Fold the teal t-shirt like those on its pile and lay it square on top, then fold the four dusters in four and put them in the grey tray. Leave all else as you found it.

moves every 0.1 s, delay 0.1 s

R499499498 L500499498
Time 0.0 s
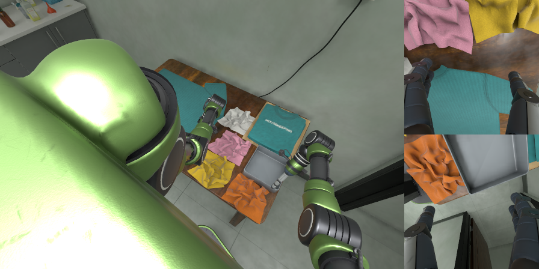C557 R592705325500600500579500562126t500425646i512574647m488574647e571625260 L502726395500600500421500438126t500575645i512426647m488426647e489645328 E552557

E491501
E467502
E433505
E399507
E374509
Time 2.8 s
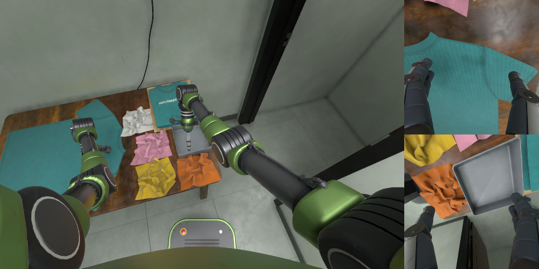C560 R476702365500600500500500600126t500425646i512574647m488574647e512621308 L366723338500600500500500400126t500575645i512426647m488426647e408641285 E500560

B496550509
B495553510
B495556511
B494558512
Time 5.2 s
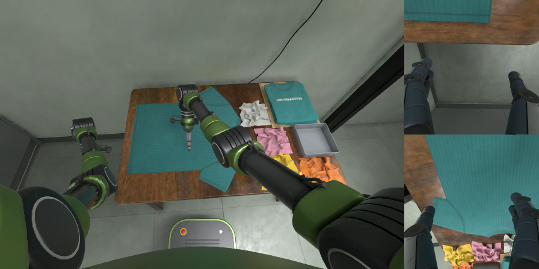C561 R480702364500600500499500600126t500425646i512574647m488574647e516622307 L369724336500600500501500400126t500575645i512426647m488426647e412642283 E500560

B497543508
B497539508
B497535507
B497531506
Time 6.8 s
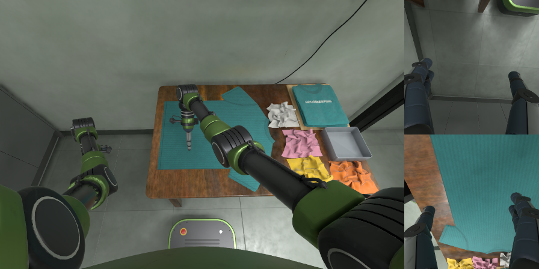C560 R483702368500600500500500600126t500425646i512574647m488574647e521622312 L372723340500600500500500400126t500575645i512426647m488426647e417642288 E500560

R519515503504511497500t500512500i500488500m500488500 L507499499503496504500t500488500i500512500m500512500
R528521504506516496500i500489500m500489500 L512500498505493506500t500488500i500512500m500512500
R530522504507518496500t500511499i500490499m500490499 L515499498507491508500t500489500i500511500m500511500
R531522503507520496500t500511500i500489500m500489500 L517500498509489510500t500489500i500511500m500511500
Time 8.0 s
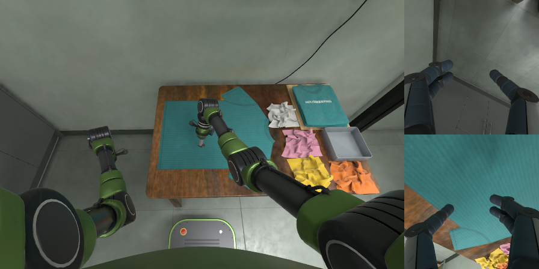C560 R506719371515598512548482586058t500462646i512537647m488537647e535636301 L384725341472594520531528409060t500539646i512462647m488462647e433652269 E500560

R530516492505520498500t500504500i500496500m500496500 L520501499512481506500t500496500i500504500m500504500
R529515491505521498500t500508499i500493499m500493499 L520501499512481505500t500492499i500507499m500507499
R529515490505521498500t500518495i500485497m500485497 L521502499512481505500t500481495i500515497m500515497
R528514489504521498500t500503500i500497500m500497500 L520502499512480504500t500496500i500503500m500503500
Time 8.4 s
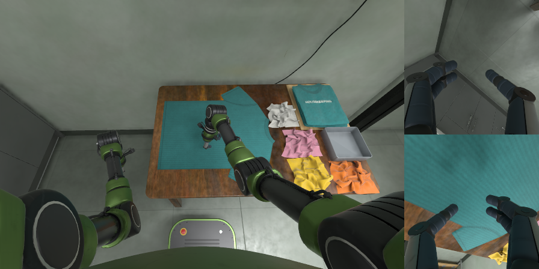C560 R515724369521597513565476572047t500468645i512532646m488532646e539641295 L390725341460589524546542422047t500532645i512468647m488468647e437654262 E500560

R528513487504521498500t500496501i500502501m500502501 L520502499512480503500t500504501i500498501m500498501
R527511486504521498500 L520502500511479502500
R526509486504521499500 L520502500511479502500
R525506485504521499500 L520502500511479501500
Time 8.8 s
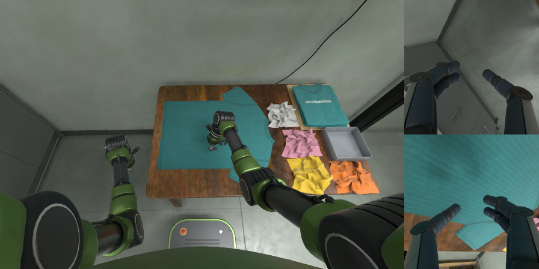C560 R524729366526596512580472554042t500470645i512529647m488529647e544646288 L396726341451583525560553440041t500530645i512471647m488471647e440655257 E500560

R525503484503521500500 L519502500511479500500
R524501483503521500500 L519501500511478499500
R523500482503521500500 L519501500510478498500
R522499482503521500500 L520501500510478497500
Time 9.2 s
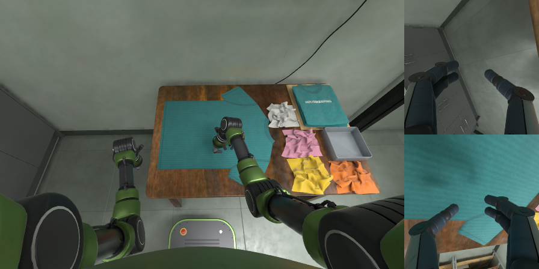C560 R532730361529595509590470530045t500469645i512530647m488530647e548650278 L402727341444580522572560465045t500531645i512470647m488470647e442655253 E500560

R521499481503521500500 L519501500510478497500
R520499480503521501500 L519502500510478496500
R519500479503522501500 L519502500510478495500
R519500479503522502500 L519501500509478494500
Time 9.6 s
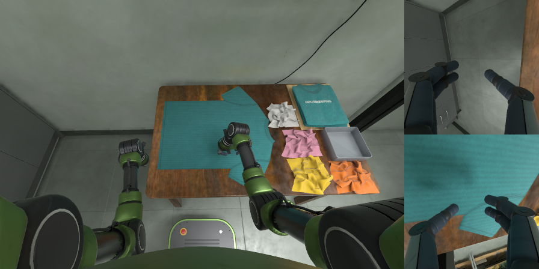C560 R538730356530595505595470511045t500469645i512530647m488530647e550652271 L407727342442580517579560487045t500531645i512470647m488470647e443655251 E500560

R518499479503522502500 L519501500509478493500
R517499479503521502500 L518501500508477492500
R516499479503521502500 L518501500508477492500
R514500478503521503500 L518501501508477491500
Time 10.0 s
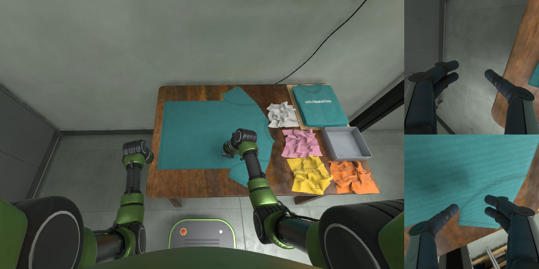C560 R544730349528596501595472487045t500469645i512530647m488530647e552654262 L413728342444582511583555512045t500531645i512470647m488470647e443655250 E500560

R514500478503521503500 L518501501508478491500
R513499478503521503500 L518501501508478490500
R512499478503521503500 L518501500507478489500
R511499478503521504500 L517501500507478488500
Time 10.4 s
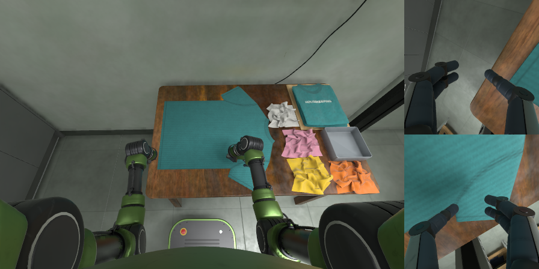C560 R549730342525597497589476462045t500469645i512530647m488530647e554655250 L420729342451587504581543540045t500531645i512470647m488470647e443655249 E500560

R510500478503521505500 L517501500506478487500
R509500479503521505500 L517501500506478487500
R508499479503521505500 L517501500506478486500
R507499479503521505500 L517501500505478485500
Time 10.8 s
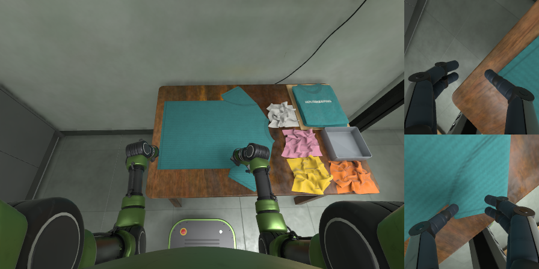C560 R552730335519598495579482442045t500469645i512530647m488530647e553655242 L425729343463593500573529561045t500531645i512470647m488470647e443655248 E500560

R507499479503521505500 L517501500505479485500
R506500479504520506500 L517501500504479484500
R506500480504520506500 L517501499504479484500
R505500481504520506500 L516501499504481484500
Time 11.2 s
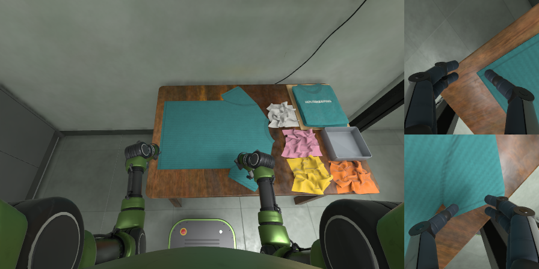C560 R553730330513599495567488427045t500469645i512530647m488530647e553655235 L430730343477597498562516576045t500531645i512470647m488470647e443655246 E500560

R504499481504520506500 L514501499503483485500
R503499482504520507500 L511501499503486487500
R502499483504519507500 L509500500502489490500
R502500488503514505500 L506500500501493493500
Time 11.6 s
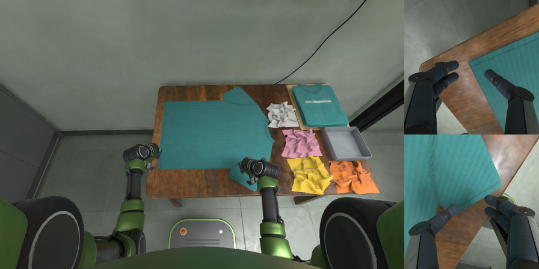C560 R557729323505600497550495413045t500469645i512530647m488530647e553652226 L438729342494600499548504588045t500531645i512470647m488470647e446654244 E500560

R501500492
hold
hold
hold
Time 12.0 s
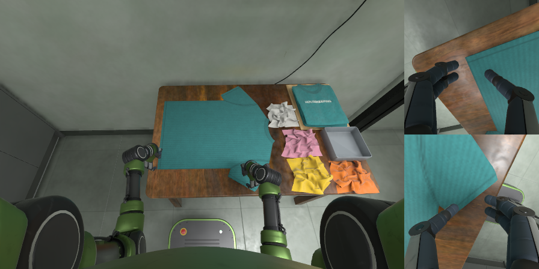C560 R557729320500600500539500408045t500469645i512530647m488530647e552651222 L439729342500600499542500591045t500531645i512470647m488470647e446654244 E500560

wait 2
L500499498
R500499498
L500499498
hold
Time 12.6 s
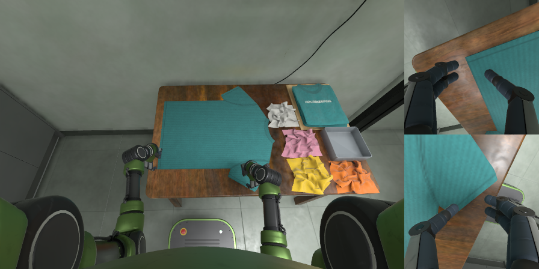C560 R557729320500600500539500408045t500469645i512530647m488530647e552650221 L439729342500600499542500591045t500531645i512470647m488470647e446654243 E500560

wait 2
L500499499
hold
Re500504499 Le500505498
L500499499
R500499499e499510497 Le501511497
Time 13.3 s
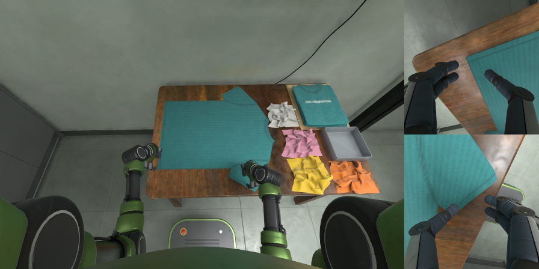C560 R555730321500600500539500408045t500469645i512530647m488530647e550652222 L437730343500600499542500591045t500531645i512470647m488470647e444655244 E500560

Re499512497 Le501512496
Re499515497 L500499499e501515496
Re499516497 Le501517496
Re499517497 Le501518496
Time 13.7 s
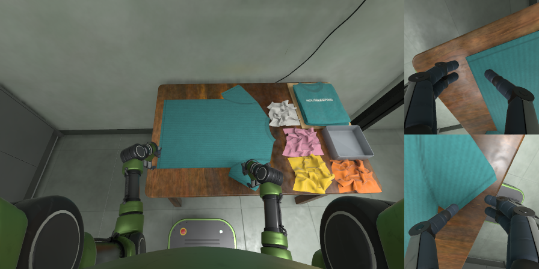C560 R556725320500600500538500408045t500469645i512530647m488530647e550651221 L438726343500600500543500590045t500531645i512470647m488470647e444655244 E500560

Re499519497 Le501520497
Re499521497 L500499499e500521497
Re499523497 Le500523497
Re499524497 Le500525498
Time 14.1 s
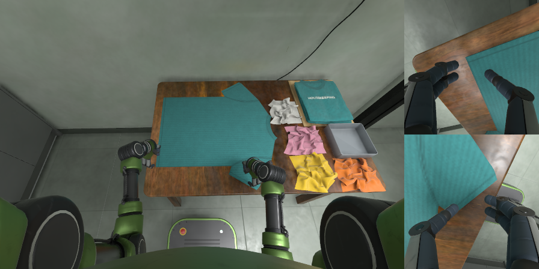C560 R557724320500600500539500408045t500469645i512530647m488530647e552655220 L439724342500600500542500591045t500531645i512470647m488470647e446659242 E500560

R500499499e499526498 Le500527498
Re499527498 Le500528499
Re500528499 Le500528500
Re500528500 Le500528500
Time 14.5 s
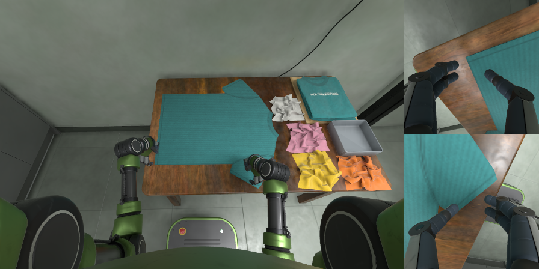C560 R557710322500600500540500408045t500469645i512530647m488530647e553651220 L439710343500600500542500591045t500531645i512470647m488470647e447656242 E500560

Re500528501 Le500528501
Re500528501 Le500528502
Re500529502 Le499528503
Re500529503 Le499528503
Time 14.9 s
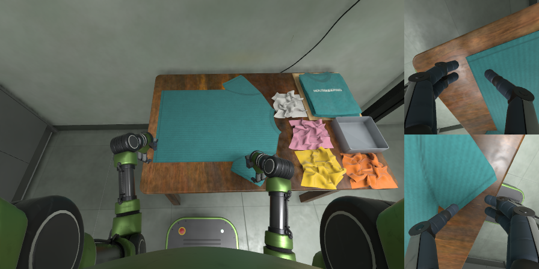C560 R558705322500600500539500408045t500469645i512530647m488530647e553655221 L441705344500600500543500590045t500531645i512470647m488470647e447659244 E500560

Re500529504 Le499528504
Re500529504 Le499528505
Re501530505 Le499528506
Re501530506 Le499529506
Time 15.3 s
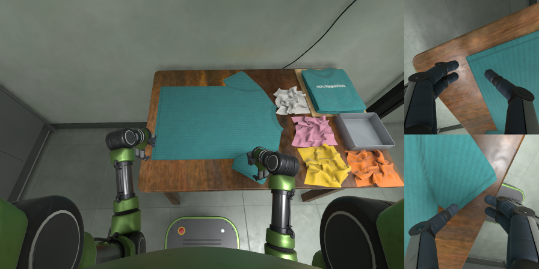C560 R561694317500600500539500408045t500469645i512530647m488530647e556653217 L443694339500600500542500591045t500531645i512470647m488470647e450657240 E500560

Re501531507 Le499529507
Re501531508 Le499529508
Re501531509 Le498529509
Re501531510 Le498528510
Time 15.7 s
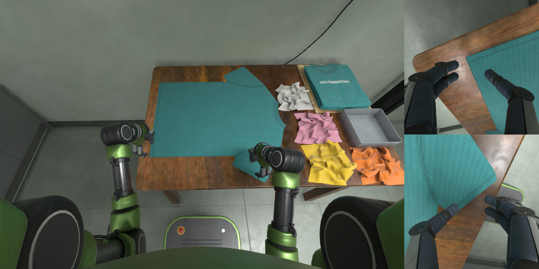C561 R555690318500600500539500408045t500469645i512530647m488530647e550656220 L437690340500600500542500591045t500531645i512470647m488470647e443660243 E500560

Re501531511 Le498528510
Re502531512 Le498528511
Re502531513 L500500499e498528512
Re502531514 Le498528513
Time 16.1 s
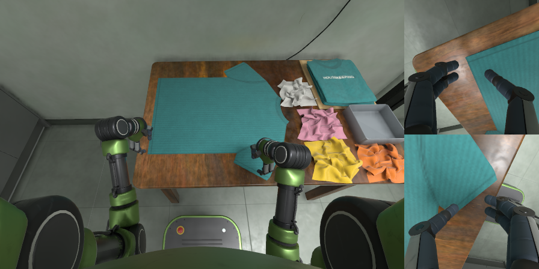C560 R559678321500600500539500408045t500469645i512530647m488530647e555656227 L441678343500600500542500591045t500531645i512470647m488470647e447659251 E500560

R500500499e502530515 Le498526513
Re502526514 Le498522512
Re502521512 Le498518510
Re501517510 Le499515508
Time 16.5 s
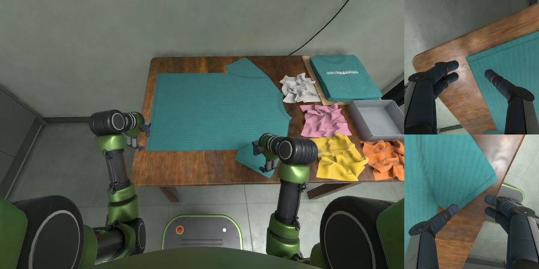C560 R557669320500600500539500408045t500469645i512530647m488530647e553655229 L439669342500600500542500591045t500531645i512470647m488470647e444657253 E500560

Re501515509 L500500499e499513507
Le499511506
hold
hold
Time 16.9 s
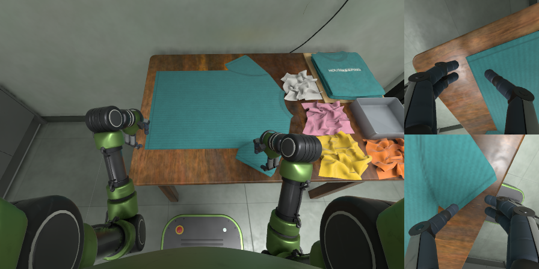C560 R559663320500600500539500408045t500469645i512530647m488530647e556653232 L442663342500600500542500591045t500531645i512470647m488470647e446654255 E500560

hold
hold
R504503499t500504500i500495500m500495500 L502502501501499500500t500495500i500505500m500505500
R507505498 L504505503
R512508497t500504500i500495500m500495500 L507508505500498501500i500505500m500505500
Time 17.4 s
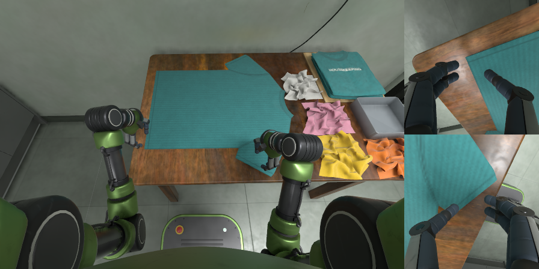C560 R560662320500600500539500408041t500470645i512528647m488528647e556653232 L442662342500600500542500591041t500529645i512472647m488472647e446654255 E500560

R514510496t500501500i500499500m500499500 L509511506500497501500t500497499
R516513496t500506499i500495499m500495499 L511513508t500491498i500507498m500507498
R517516496t500502500i500499500m500499500 L511516508501497500500t500498499i500502499m500502499
R515518496t500504499i500496499m500496499 L510518507t500494499i500506499m500506499
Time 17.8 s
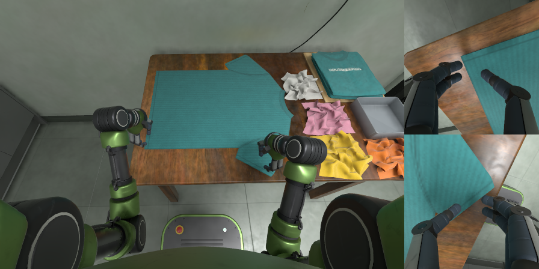C560 R564665319500600500539500408032t500475645i512524646m488524646e554653231 L445666344500600500540500592028t500523644i512477646m488477646e447654255 E500560

R513519497501500500500t500499500i500501500m500501500 L508519505501498500500t500503502i500498501m500498501
R509519497t500499500 L506519504500498500500
R506520498t500499501 L503519502t500504501
R504520498 L501519501
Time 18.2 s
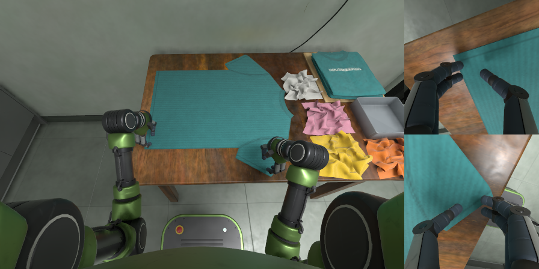C560 R568672318500600500539500408032t500475645i512524646m488524646e552652227 L447672347500600500537500593030t500524646i512477646m488477646e447654253 E500560

R502519499 L501517500
R501516499 L500515500
R500513499 L500512499
hold
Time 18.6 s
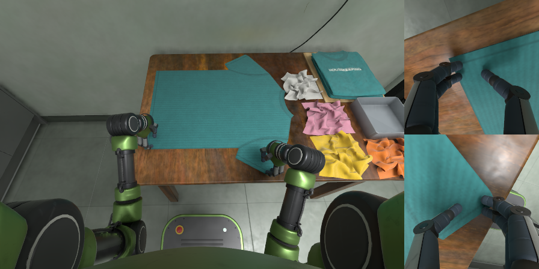C560 R569677318500600500539500408032t500475645i512524646m488524646e551651225 L447677347500600500537500593032t500525645i512477647m488477647e447654251 E500560

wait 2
Rm500500501 Li500499500
Lm500499500
Ri500500501
R500502499 L500502499
R500504500 L500503499t500499501i500498501
hold
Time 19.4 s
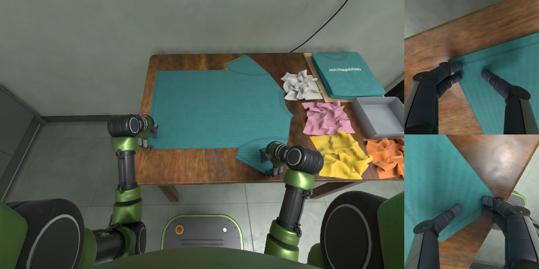C560 R569678319500600500539500408032t500475645i512524647m488524646e551651225 L447678347500600500537500593032t500525645i512477646m488476646e447654251 E500560

hold
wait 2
R499503501t500505500i500495500m500495500 L501503500t500494499i500504500m500504500
R499503502 L501502501i500505500
R498503503t500505500i500495500 L502502502t500494500m500504500
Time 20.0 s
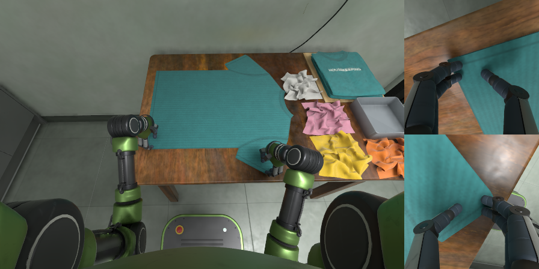C560 R569678319500600500539500408031t500476645i512524647m488524646e551651225 L447678347500600501537499593031t500524646i512476647m488477646e448654251 E500560

R498503503t500505500i500495500m500496500 L502502503t500495500i500505500m500504500
R498503503t500505500i500495500m500496500 L502502503t500496500i500504500m500504500
R498503503t500505500i500495500 L502502503t500495500i500504500m500504500
R498503503t500505500i500495500m500496501 L502502503t500495500i500504500m500504500
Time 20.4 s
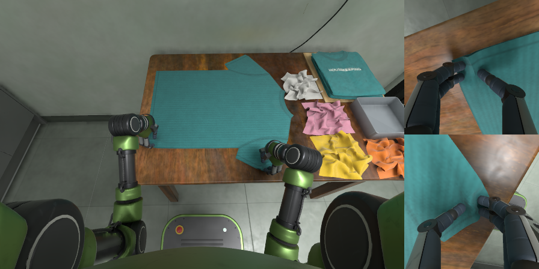C560 R568678320500600501539501408019t500482645i512518646m488518646e551651226 L448678348500600500537500593019t500518645i512482646m488481646e447654252 E500560

R498502503t500504500i500495500 L502502504i500504500m500504500
R498502503t500504500i500495500m500496500 L502502503t500495500i500504500m500504500
R499503503t500504500i500495500m500496500 L502502503t500496500i500504500m500505500
Rt500504500i500495500m500496500 Lt500496500i500504500m500505500
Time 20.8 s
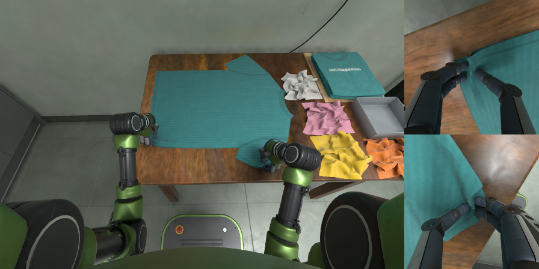C560 R568678321500600501539501408008t500487645i512512646m488514646e552652227 L448678350500600500537500593009t500512645i512487646m488486646e447654253 E500560

Rt500504500i500495500m500496500 L501502501t500496500i500504500m500505500
R500502500t500504500i500495500 Lt500496500i500504500m500505500
Rt500504500i500495500m500497500 Lt500496500i500504500m500505500
Rt500504500i500495500m500497500 Lt500495500i500504500m500505500
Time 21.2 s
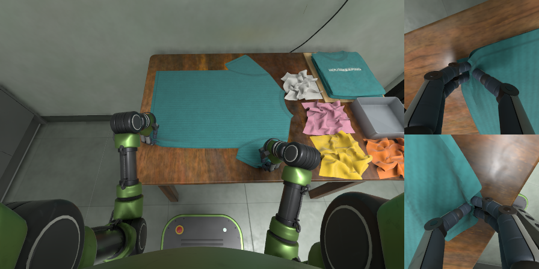C560 R568678322500600501539501408000t500491645i512506646m488510646e552652227 L449678350500600500537500593002t500509645i512491646m488490647e447654254 E500560

Rt500502500i500495500m500497501 Lt500501500i500505500m500506500
Rt500499500i500495500m500496501 Lt500501500i500506500m500506500
Ri500499499m500496500 Lm500507499
Rm500495500 Li500507499m500506499
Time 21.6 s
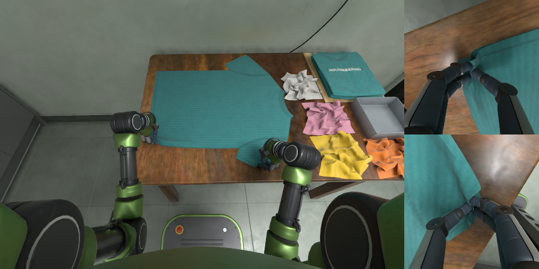C560 R568678322500600501539501408000t500491646i512504647m488507647e552652227 L449678350500600500537500593000t500510646i512493647m488494648e447654254 E500560

Rm500495500 Lt500493497i500505497m500506497
Rt500501500i500499500m500499500 Lt500482491i500513493m500513493
Rt500511495i500491496m500493496 Lt500473484i500521488m500521488
Rt500522488i500483491m500485491 Lt500471482i500523487m500522487
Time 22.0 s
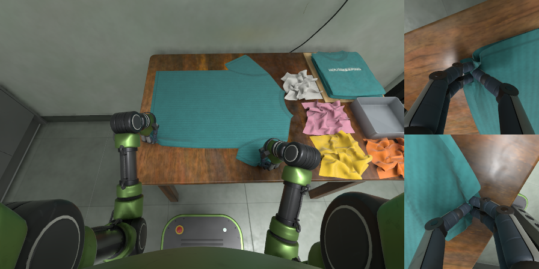C560 R568678322500600501539501408000t500491645i512504647m488504647e552652227 L449678350500600500537500593000t500509645i512496646m488497646e447654254 E500560

Rt500528482i500477487m500479487
R500499501t500527483m500479488 L499500499
R500495502m500480489 L499498500
R500489505 L499496501
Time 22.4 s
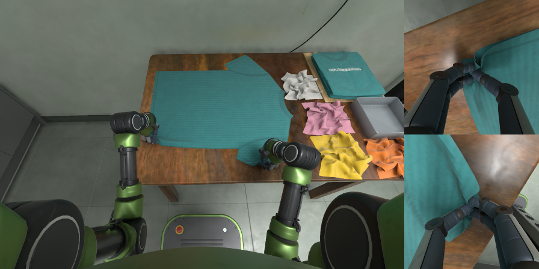C560 R568678322500600500539501408000t500492644i512503646m488503645e552652227 L449678350500600500537500593000t500509645i512497646m488497646e447654253 E500560

R500484507 L500493502
R500479509 L500491503
R500475512 L500489504
R500472516 L500487506
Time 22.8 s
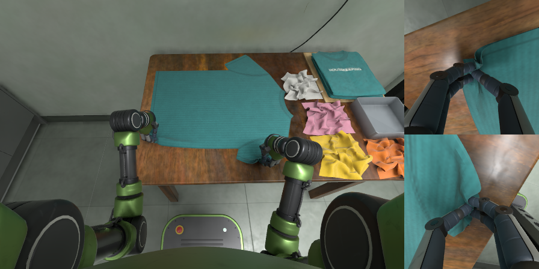C560 R568673324500600500539500408000t500492644i512503646m488503645e554652231 L449676351500600500537500593000t500509645i512497646m488497646e447654255 E500560

R500470520 L500485507
R499468524 L500485509
R499467527 L500485509
R500468530 L500485511
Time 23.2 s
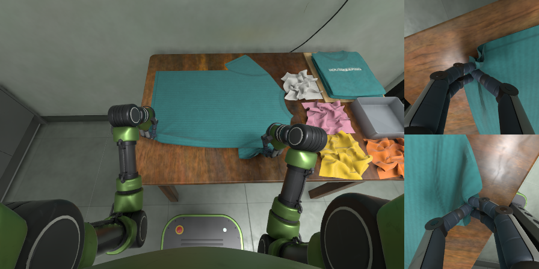C560 R567663332500600500539500408000t500492644i512503646m488503645e558654245 L449672354500600500537500593000t500508645i512497646m488497646e447653260 E500560

R500470533 L499485512
R500472535 L499486513
R500474537 L499487513
R500476539 L500489514
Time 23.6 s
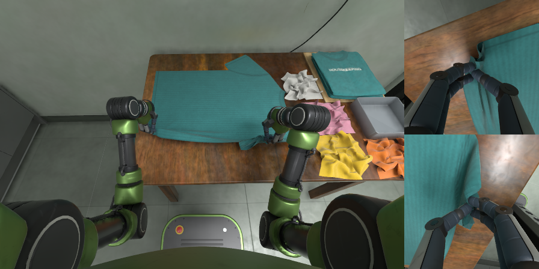C560 R567654343500600500539500408000t500492644i512503646m488503645e561653261 L448667358500600500537500593000t500508645i512497646m488497646e447652265 E500560

R500479539 L500490514
R499484531 L500492511
R499491518
hold
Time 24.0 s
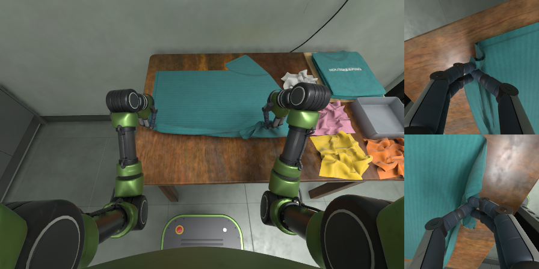C560 R567649353500600500539500408000t500492644i512503646m488503645e563650273 L448665361500600500537500593000t500508645i512497646m488497646e446651270 E500560

R500498501
hold
hold
hold
hold
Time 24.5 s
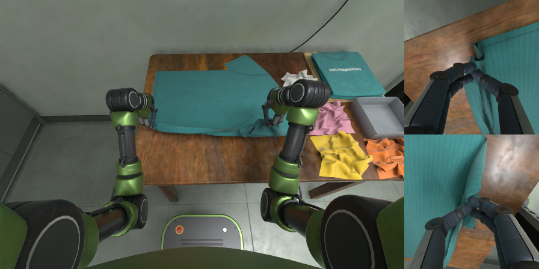C560 R567648354500600500539500408000t500492644i512503646m488503645e563650274 L448665362500600500537500593000t500508645i512497646m488497646e446651270 E500560

hold
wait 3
R500493513 L500496505
R500487527 L500493510
R500484539 L500492515
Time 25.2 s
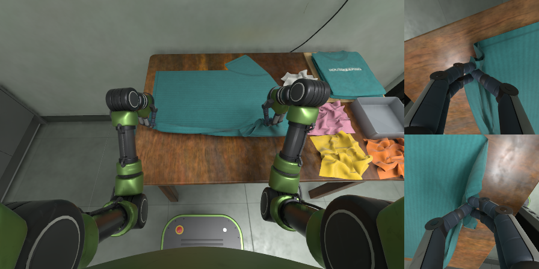C560 R567647357500600500539500408000t500492644i512503646m488503645e563649277 L448664363500600500537500593000t500508645i512497646m488497646e446651272 E500560

R500485544 L500493516
R499488545 L500494516
R499490545 L499495516
R499494544 L499496516
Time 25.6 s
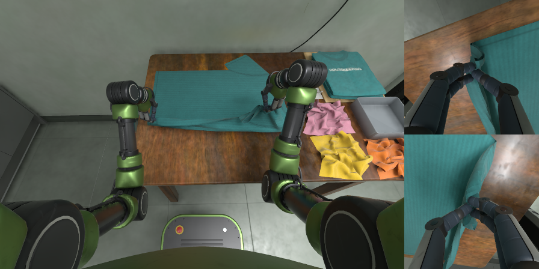C560 R567643369500600500539500408000t500492644i512503646m488503645e564645287 L448662367500600500537500593000t500508645i512497646m488497646e446649275 E500560

R500498544 L499498516
R500503544 L500500516
R500507543 L500502515
R500512541 L500504515
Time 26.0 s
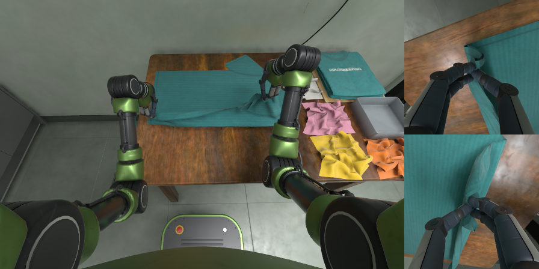C560 R567643383500600500539500408000t500492644i512503646m488503645e565639297 L448662373500600500537500593000t500508645i512497646m488497646e446648280 E500560

R499515539 L500505514501500500500
R499519538 L500507513
R499522536 L500509513
R500526534 L500510512
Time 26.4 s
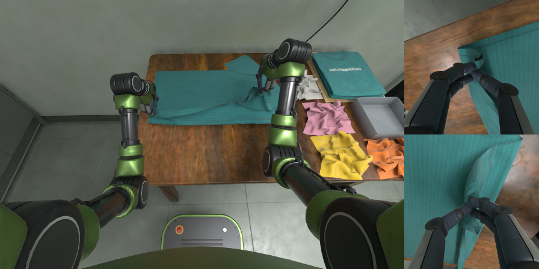C560 R567648396500600500539500408000t500492644i512503646m488503645e565635304 L448664377500600500537500593000t500508645i512497646m488497646e446647283 E500560

R500529531 L500512511
R500531529 L500512510
R500533526 L499513509
R500533522 L499513508
